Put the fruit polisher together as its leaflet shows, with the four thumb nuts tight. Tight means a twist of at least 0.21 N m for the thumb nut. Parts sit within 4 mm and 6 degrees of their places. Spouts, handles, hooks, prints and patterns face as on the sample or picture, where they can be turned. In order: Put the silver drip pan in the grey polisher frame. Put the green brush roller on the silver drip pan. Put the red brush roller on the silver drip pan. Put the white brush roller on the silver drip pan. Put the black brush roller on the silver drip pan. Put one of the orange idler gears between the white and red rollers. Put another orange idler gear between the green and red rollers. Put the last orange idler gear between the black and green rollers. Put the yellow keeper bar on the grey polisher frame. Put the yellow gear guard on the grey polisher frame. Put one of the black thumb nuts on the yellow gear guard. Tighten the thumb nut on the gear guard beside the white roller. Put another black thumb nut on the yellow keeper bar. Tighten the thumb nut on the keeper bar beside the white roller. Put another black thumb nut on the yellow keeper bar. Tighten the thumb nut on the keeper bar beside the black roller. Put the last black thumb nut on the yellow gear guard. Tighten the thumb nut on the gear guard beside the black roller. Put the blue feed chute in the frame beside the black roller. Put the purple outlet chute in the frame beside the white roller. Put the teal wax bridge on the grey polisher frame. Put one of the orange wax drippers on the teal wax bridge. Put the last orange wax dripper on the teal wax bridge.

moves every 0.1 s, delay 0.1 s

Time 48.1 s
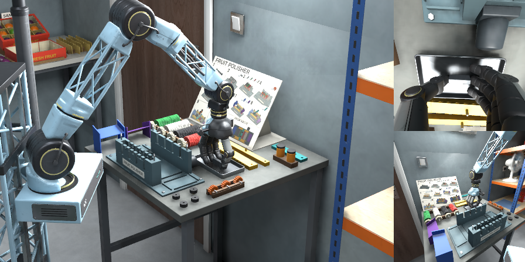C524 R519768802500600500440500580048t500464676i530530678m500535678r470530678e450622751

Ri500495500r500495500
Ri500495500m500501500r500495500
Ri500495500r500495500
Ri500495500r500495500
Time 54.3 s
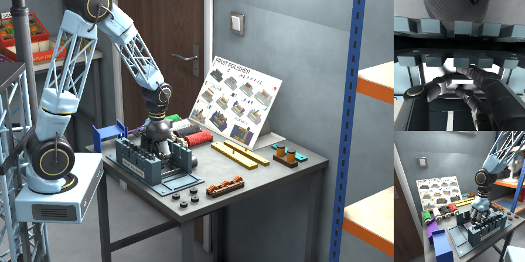C524 R462766796497600504440495580045t500472675i530501675m500540679r470501675e419605740

R500499500500500500500
hold
hold
hold
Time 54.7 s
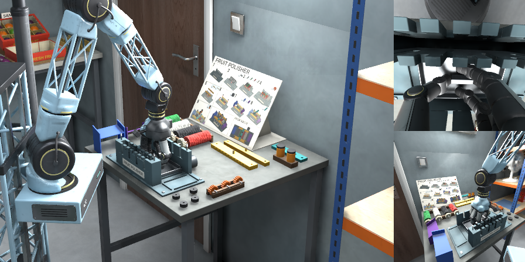C524 R462766796498600504440496580044t500471676i530501675m500539678r470501675e418605740

R500500499t500509498i500499500m500484496r500499500
Rt500504499m500493499
Rt500499500i500501500m500501500r500501500
R500500500
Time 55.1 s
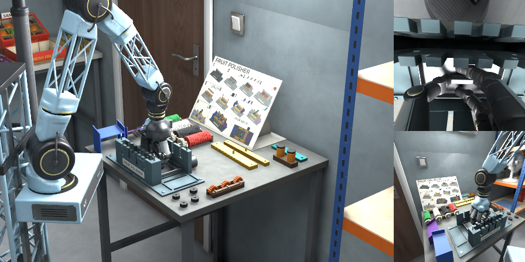C524 R463766796498600504440496580045t500471676i530500675m500540679r470500675e418605740

Rt500499500i500502500r500502500
Rt500499500i500502500m500500499r500502500
Rt500498500i500503500m500501500r500503500
Rt500493500i500508501m500505500r500508501
Rt500488500i500516502m500508500r500516502
Rt500484500i500518502m500510500r500518502
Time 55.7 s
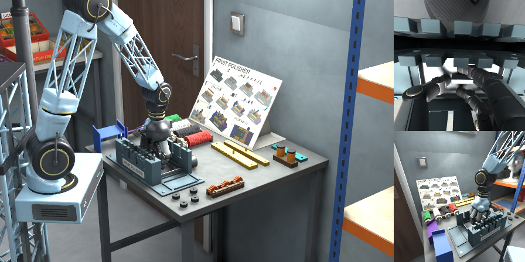C524 R463766796498600504440495580051t500468676i530505675m500543679r470504675e418605740

Rt500481500i500524502m500510500r500524502
Rt500484499i500523501r500523501
Rt500488500i500517501m500502500r500517501
Rt500497500i500510500r500510500
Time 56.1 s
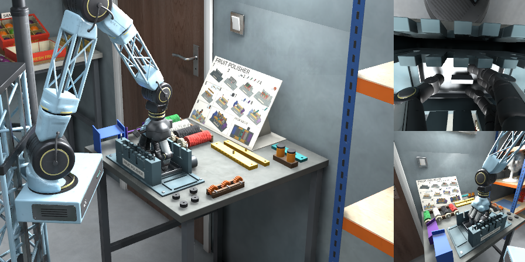C524 R463766796498600504440495580080t500450676i530530678m500554679r470530678e418605740

Rt500506500i500504500m500498499
Rt500508501m500497500
Rt500508501m500497500
Rt500506500m500497500
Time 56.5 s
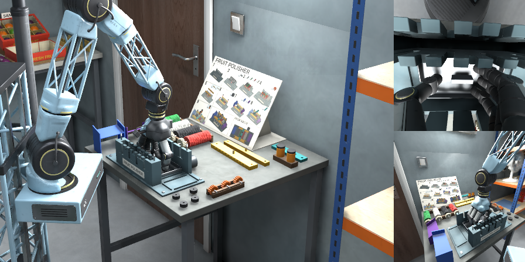C524 R463766796498600504440495580079t500450676i530539678m500552678r470539678e418605740

Rt500505500m500497500
Rm500497500
Rm500497500
Rm500497500
Rm500496500
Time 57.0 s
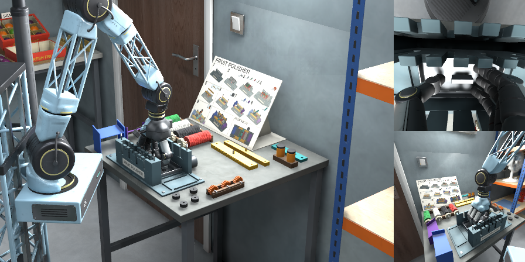C524 R463766796498600504440495580069t500456676i530539678m500548678r470540678e418605740

hold
Rt500501500m500497500
Rm500497500
Rt500500499m500497500
Rt500499500m500496500
Rt500499500
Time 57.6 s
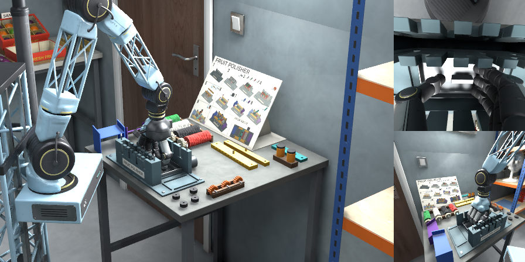C524 R463766796498600504440495580063t500456676i530539678m500542678r470540678e418605740

Rm500497500
R500500500501500500500t500502500e505501495
Ri500499500r500499500e507501492
Rt500506499i500497499m500497499r500497499
R500501500t500508499i500495499m500496499r500496499e507501494
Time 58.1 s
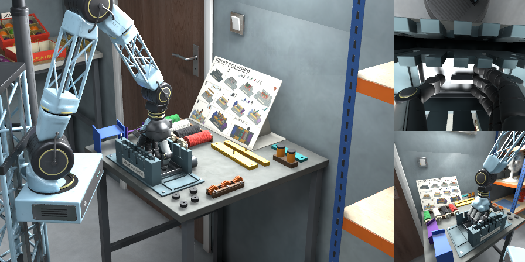C524 R463766796498600505440495580061t500456676i530539678m500541678r470540678e420605738

Rt500506499i500497500r500497500e508502493
Rt500504500i500497500m500496500r500497500
Rt500501501e507502493
Rt500500501
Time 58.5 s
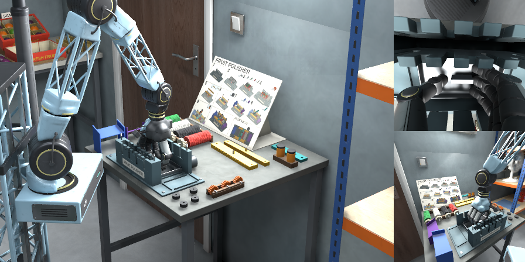C524 R463766796498600505440495580054t500462675i530535678m500540678r470536677e422605736

Rm500496500e508502491
hold
Rt500499500e509502491
Rt500498500
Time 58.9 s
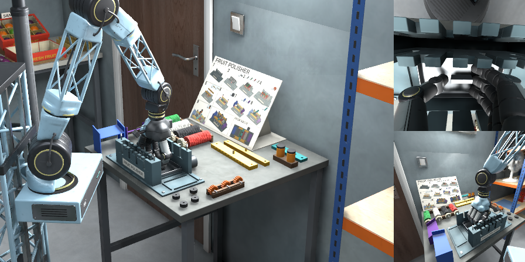C524 R463766796498600505440495580053t500463675i530534677m500539679r470535677e424606733

Rm500497499e510503491
hold
Ri500500501r500500501e510503490
R500501500500499501500
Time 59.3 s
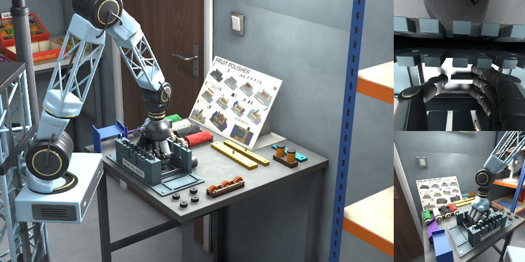C524 R463766796498600505440495580054t500462675i530534677m500540678r470535677e427607730

R500501499e510504490
Re509503490
Re510503489
Re510503490
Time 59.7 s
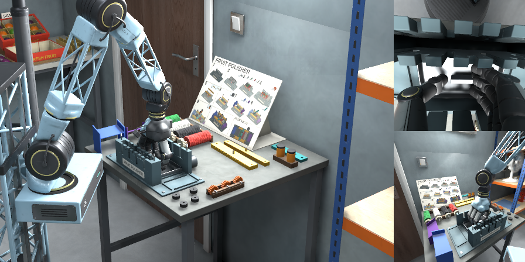C524 R462766796497600505440495580054t500462675i530534678m500540678r470535678e431608727

Re510504490
Rt500499501e510504490
Re511504490
Re511505489
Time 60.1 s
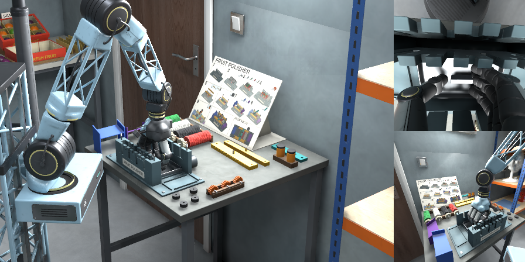C524 R462766796497600505440495580054t500462675i530534678m500540678r470535678e434609723

Re511505489
Re512506489
Re513506488
Re513507488
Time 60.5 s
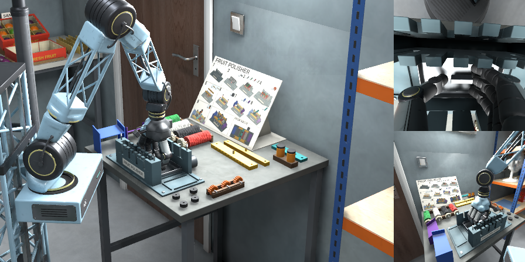C524 R462766796497600504440495580054t500462676i530534678m500539678r470535678e438611719

Re513507488
Re514508488
Re514508487
Re514509487
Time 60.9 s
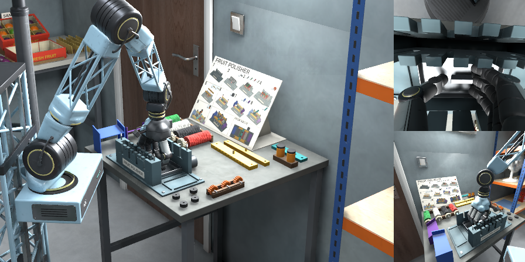C524 R462766796497600505440495580054t500462676i530534678m500539678r470535678e443614715

Re515510487
Re515510487
Re515511487
Re516511487
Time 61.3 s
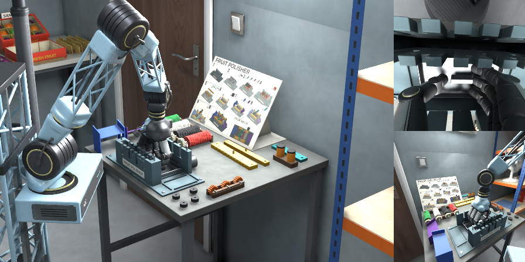C524 R463766796497600505440495580054t500462676i530534678m500540678r470535678e448617710

Re516512487
Re517513487
R499502500e516514486
Re517515486
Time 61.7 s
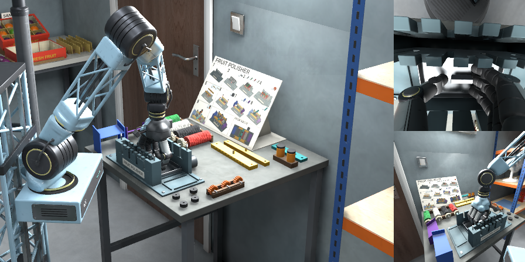C524 R463765796498600505440495580054t500462676i530534678m500540678r470535678e454621705

Re517516486
R500502499e518516486
Re518517487
Re518518487
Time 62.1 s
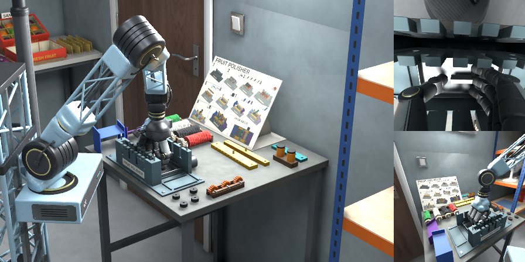C524 R463765796498600505440495580054t500461676i530534678m500539678r470535678e460627700

Re518519487
Re518520487
Re518521487
R499503500e518522488
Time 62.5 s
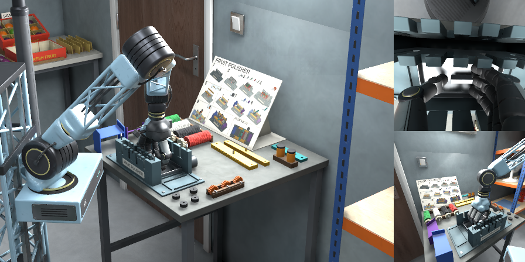C524 R463765796498600505440495580054t500462676i530534678m500539678r470535678e467634695

Re518523488
Re518523489
Re518524489
Re518526489
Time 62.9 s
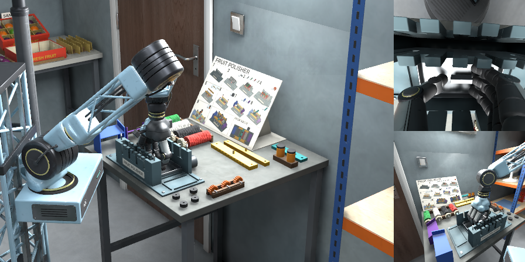C524 R463765796498600505440495580054t500461676i530534678m500539678r470535678e474642691

Re518527489
Re517528490
Re517528490
Re517529491
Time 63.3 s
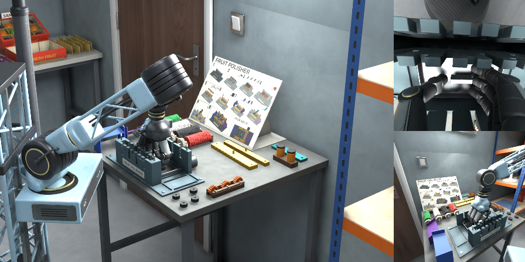C524 R463765796498600505440495580054t500461676i530534678m500539678r470535678e480651687

R499500500e513522492
R499494499e504510494
R499482499t500499500e496498492
R500467498t500498500i500505500m500501500r500504500e489490489
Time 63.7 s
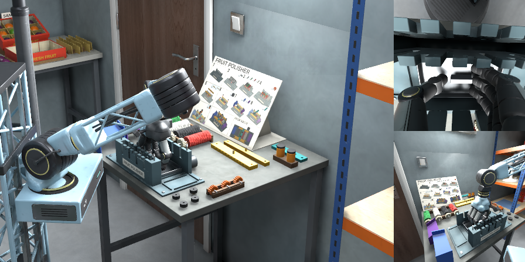C524 R463764796497600505440494580054t500461676i530534678m500539678r470535678e485659684

R501457498r500505500e486486488
R502453498499500500500t500498500r500504500e484484490
R501454502498500500500e487483498
R501460509498500499500e494488508
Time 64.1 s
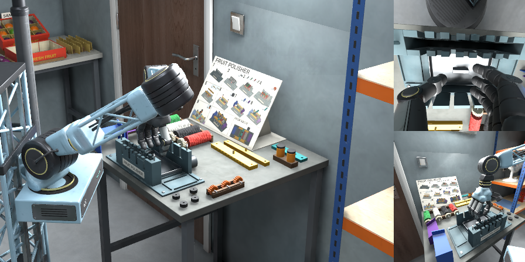C524 R463749795498600505440495580056t500459676i530538678m500539678r470539678e479654679

R501472522497500498500e506493526
R502485538496500498500e512492548
R501495551496500498500e512490563
R501501555496500497500e509491567
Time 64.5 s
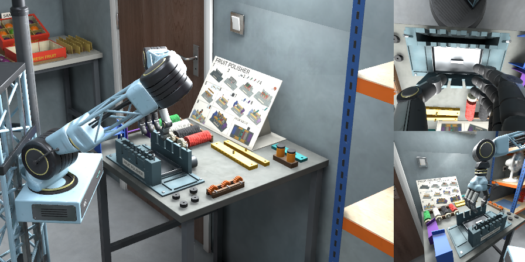C524 R463736802500600502440499580057t500459676i530539678m500539678r470539678e480650688

R501504554497500497500e508495565
R502505554497500497500e506498563
R501505554498500498500e504501562
R501506554498500497500e503505561
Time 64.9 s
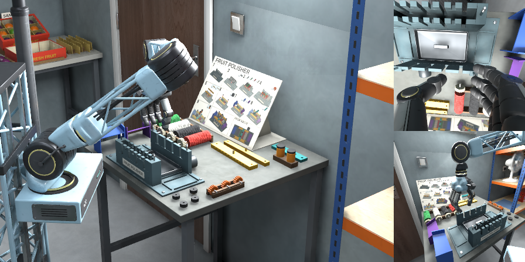C524 R464737824503600496440505580053t500459676i530539678m500535677r470539678e483648715

R501506555498500497500e501507561
R502505556497500497500e498510562
R502506557497500497500e496512562
R501506558498499497500e493514562
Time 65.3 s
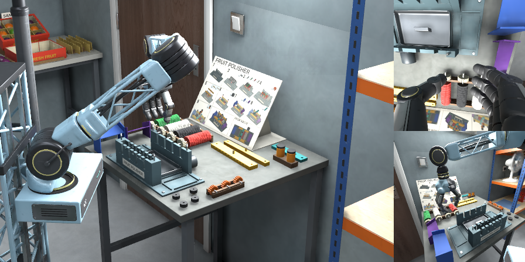C524 R464739846506600492441510580057t500459676i530539678m500539678r470539678e483651741

R501505556498499497500e491515558
R501505553498500497500e489517555
R501504547498500497500e493522549
R500503530e497518530
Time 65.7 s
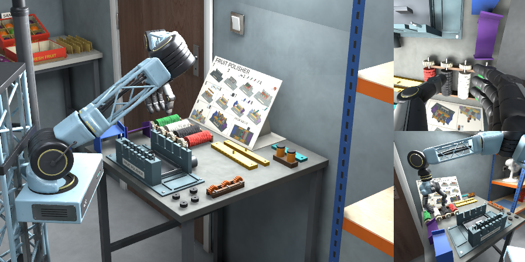C524 R465741869509599487441515579057t500459676i530539678m500539678r470539678e480657765

hold
R501500500
hold
hold
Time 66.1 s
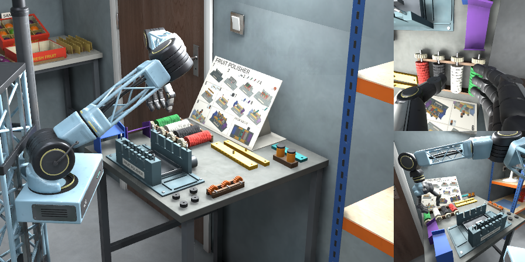C524 R465742877510599486441517579057t500459676i530539678m500539678r470539678e479662773

hold
hold
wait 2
R501500499
R501500498 B500500502
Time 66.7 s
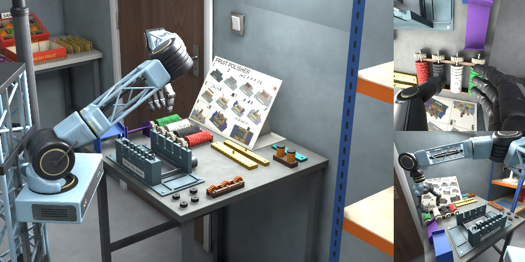C524 R465742877510599487441517579057t500459676i530539678m500539678r470539678e479662773

R501500498 B500500503
R501499499 B500500505
R503499498500501500500 B500500506
R505500497 B500500508
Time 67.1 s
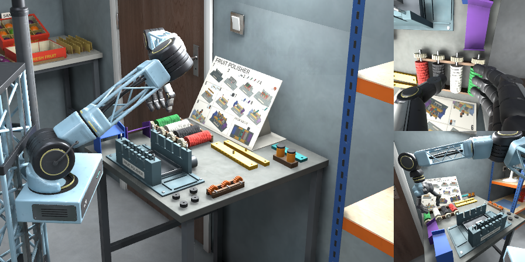C524 R464742877510599487440517578057t500459676i530539678m500539678r470539678e479662773

R506500496500501500500 B500500509
R507500495500501500500 B500500510
R508500494500502500500 B500500511
R510500493500502500500 B500500512
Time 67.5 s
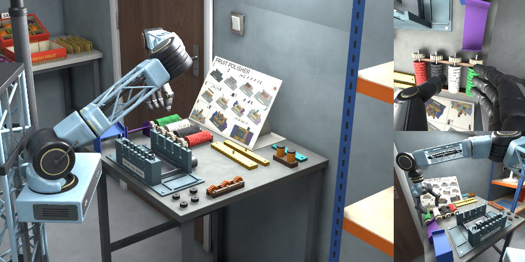C524 R463742878510599487439517578057t500459676i530539678m500539678r470539678e478661774

R512500492500502500500e505501492 B500500513
R513499491500503500500e506501491 B500500515
R514500491500503500500e506501491 B500500516
R515500491500503500500e505499490 B500500517
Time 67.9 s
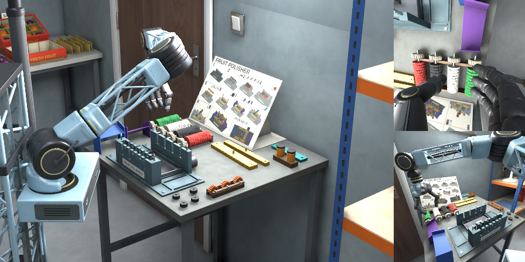C524 R462742878510599487439517578057t500459676i530539678m500539678r470539678e478661775

R516500489500503500500e505499489 B500500518
R518499488500503500500e506499488 B500500519
R519499488500503500500e506499487 B500500520
R520500488500504500500e507499487 B500500521
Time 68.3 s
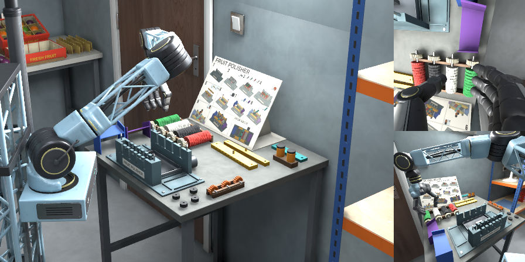C524 R460742879511599487439517577057t500459676i530539678m500539678r470539678e478661776

R521500487500504500500e507499486 B500500522
R522500486500504500500e507498485 B500500522
R523500485500504500500e507498484 B500500523
R524499485500504500500e508499484 B500500523
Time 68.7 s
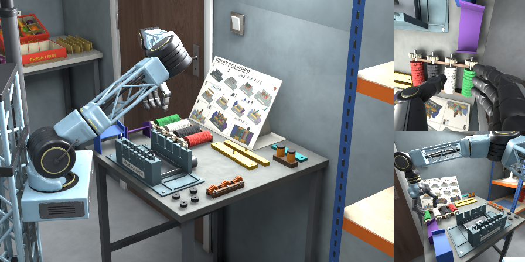C524 R459742880510599487438516577057t500459676i530539678m500539678r470539678e477661777

R525499485500505500500e508499484 B500500524
R525500484500505500500e508499483 B500500525
R525500483500505500500e508498483 B500500526
R526500484500505500500e508498483 B500500526
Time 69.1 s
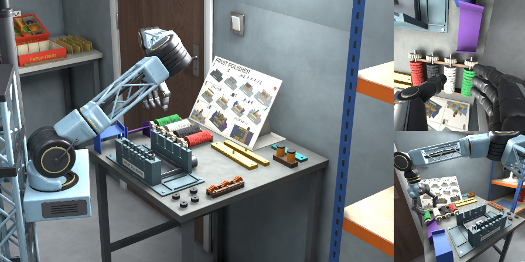C524 R459742880510599487438516577057t500459676i530539678m500539678r470539678e477660777

R528499483500505500500e508498482 B500500526
R528500482500505500500e509499481 B500500526
R528500482500505499500e509498481 B500500527
R528500483500505499500e508498482 B500500527
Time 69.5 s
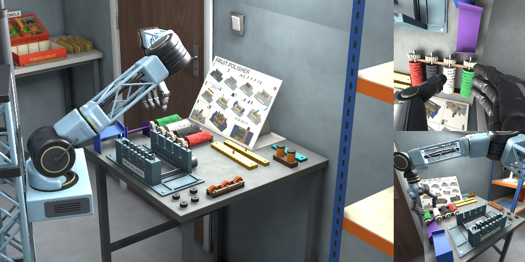C524 R458742880510599488438516576057t500459676i530539678m500539678r470539678e477659777

R528500483499505500500e508498481 B500500527
R529499482499505500500e509499481 B500500526
R530499482500506500500 B500500527
R529500482500506500500 B500500527
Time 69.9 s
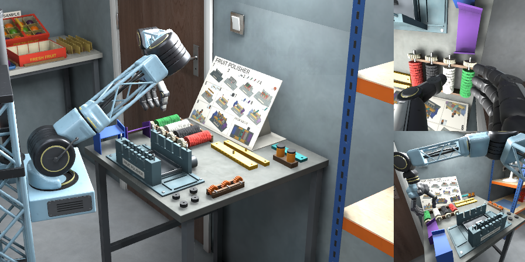C524 R458742881511599487437517576057t500459676i530539678m500539678r470539678e476659778

R529500482500505500500 B500500527
R529499482500505500500e509499480 B500500526
R529500482500505500500e509500480 B500500525
R529500482500505500500e509500481 B500500525
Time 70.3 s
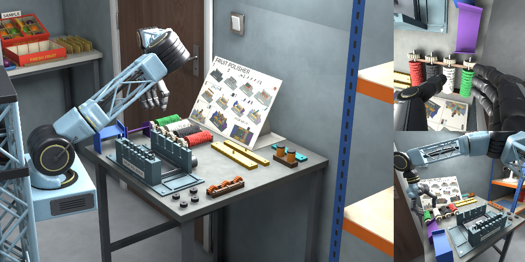C524 R458742881511599488437516576057t500459676i530539678m500539678r470539678e476658778

R528500482500505499500e508498481 B500500525
R527499483500505499500e508498482 B500500525
R526500484500505500500 B500500524
R527500484499505500500 B500500523
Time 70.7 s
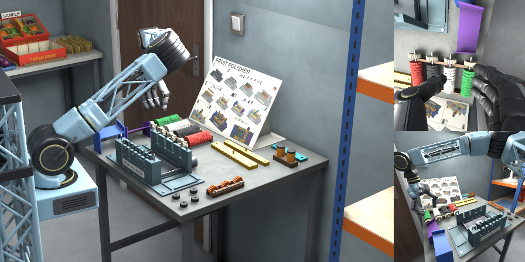C524 R458742880511599488438517576057t500459676i530539678m500539678r470539678e476657777

R527500484499505500500 B500500522
R525500484500505500500e508500483 B500500521
R524500484500505500500e509500482 B500500521
R523500485500504500500e508500484 B500500520
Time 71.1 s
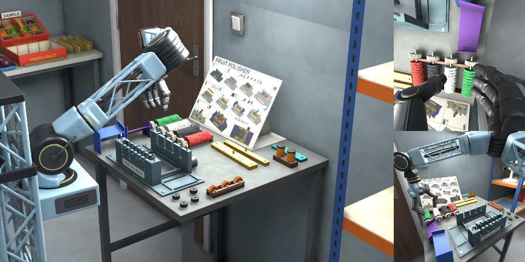C524 R459742880511599487438517577057t500459676i530539678m500539678r470539678e475656777

R522500487500504500500e506499485 B500500519
R522500487500504500500e506499485 B500500518
R522499487500504500500e505498486 B500500517
R520499488500504500500e505498487 B500500516
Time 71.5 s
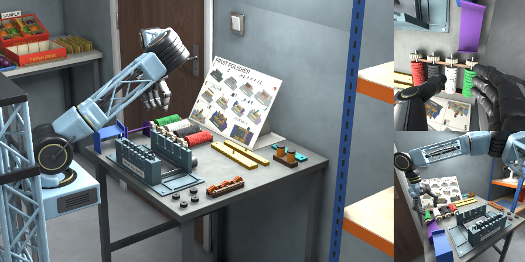C524 R460742879510599487438517577057t500459676i530539678m500539678r470539678e476656776

R518500488500504500500e505499487 B500500514
R517500489500503500500e505499488 B500500513
R517500489500503500500e504499489 B500500512
R515500491e504499490 B500500511
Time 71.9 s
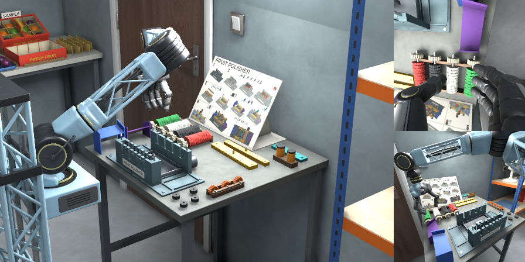C524 R461742879510599487439516578057t500459676i530539678m500539678r470539678e476656776

R513500491500502499500e503499491 B500500510
R512499492500502499500 B500500509
R510499493500502500500 B500500507
R510500494500502500500 B500500506
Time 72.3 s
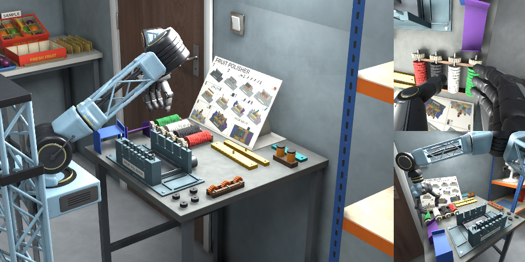C524 R462742878511599487439517578057t500459676i530539678m500539678r470539678e475655775

R509500494500502500500 B500500504
R506500496 B500500503
R505500497500501500500
R504500497
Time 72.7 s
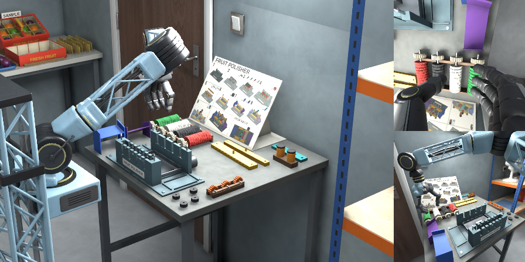C524 R464742877510599487440516579057t500459676i530539678m500539678r470539678e476655774

R503500498
R502499498
R502500499500501500500
hold
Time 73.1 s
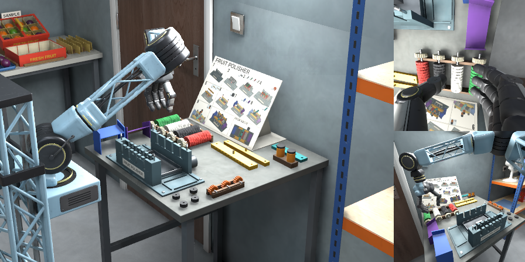C524 R465742876510599487441516579057t500459676i530539678m500539678r470539678e476655773

hold
hold
Re496495500
Re488485501
